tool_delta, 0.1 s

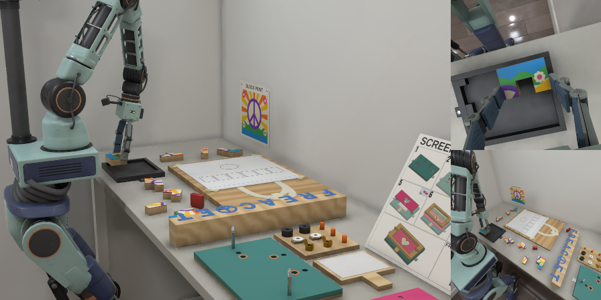R -370 523 2083, -21 97 -10, -43 0 90, 82. Base. Camera 586, 0 24 97, 100 1 0

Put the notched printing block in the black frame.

R497502502500500500492 B500500500
